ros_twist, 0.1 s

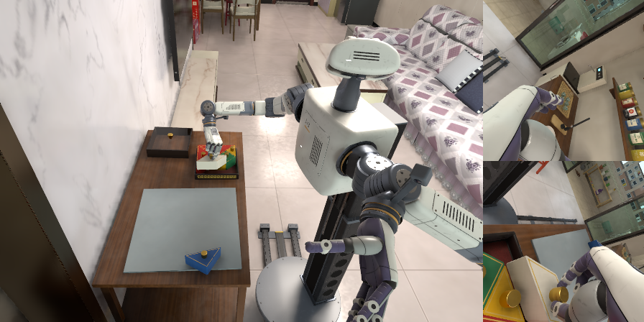R 368 -438 125, 28 15 -95, -31 95 6, 8, tips 14 29 124, 16 59 125, 6 44 71, -9 38 59, -21 39 57. L 400 528 636, 99 11 -7, 13 -92 36, 96, tips 15 12 123, 21 -106 124, 4 -106 125, -13 -107 122, -28 -104 102. Base. Camera 611 708 1048, -25 -73 -63, -96 29 5

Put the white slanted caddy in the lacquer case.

right_twist: {linear: {x: 0.000, y: -0.010, z: -0.044}, angular: {x: 0.00, y: 0.00, z: 0.00}}
right_gripper: {position: 0.000}
right_thumb: {thumb_x: 0.000, thumb_y: 0.000, thumb_z: 0.000}
right_index: {index_x: 0.000, index_y: 0.000, index_z: 0.000}
right_middle: {middle_x: 0.000, middle_y: 0.000, middle_z: 0.000}
right_ring: {ring_x: 0.000, ring_y: 0.000, ring_z: 0.000}
right_little: {little_x: 0.000, little_y: 0.000, little_z: 0.000}
left_twist: {linear: {x: 0.000, y: 0.000, z: 0.000}, angular: {x: 0.00, y: 0.00, z: 0.00}}
left_gripper: {position: 0.096}
left_thumb: {thumb_x: 0.000, thumb_y: 0.000, thumb_z: 0.000}
left_index: {index_x: 0.000, index_y: 0.000, index_z: 0.000}
left_middle: {middle_x: 0.000, middle_y: 0.000, middle_z: 0.000}
left_ring: {ring_x: 0.000, ring_y: 0.000, ring_z: 0.000}
left_little: {little_x: 0.000, little_y: 0.000, little_z: 0.000}
cmd_vel: {linear: {x: 0.000, y: 0.000}, angular: {z: 0.00}}
